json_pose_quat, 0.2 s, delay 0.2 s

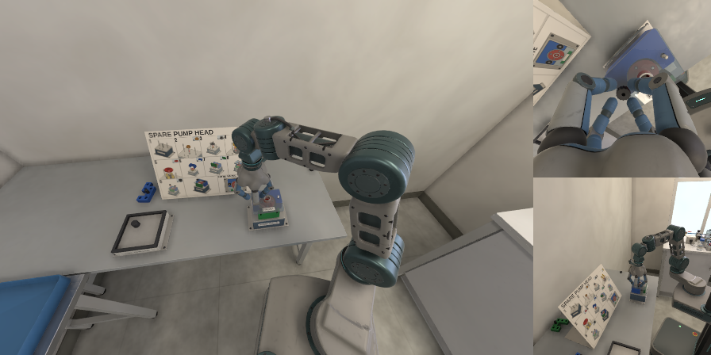R 381 299 1005, 0 1 -100, -94 -35 0, 32, tips 0 -25 158, 26 0 158, 0 25 157, -25 0 157. Base. Head 12 49. Camera 17 179 1539, 65 13 -75, 20 -98 0
{"arm": {"position": [0.381, 0.299, 1.005], "rotation": [0.003, -0.823, 0.568, 0.001], "gripper": 0.032, "thumb": [0.000, -0.025, 0.158], "index": [0.026, 0.000, 0.158], "middle": [0.000, 0.025, 0.157], "ring": [-0.025, 0.000, 0.157]}, "base": [0.000, 0.000, 0.000], "head": [0.202, 0.851]}

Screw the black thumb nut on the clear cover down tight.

{"arm": {"position": [0.381, 0.299, 1.001], "rotation": [0.002, -0.944, 0.329, 0.001], "middle": [0.000, 0.026, 0.158]}}
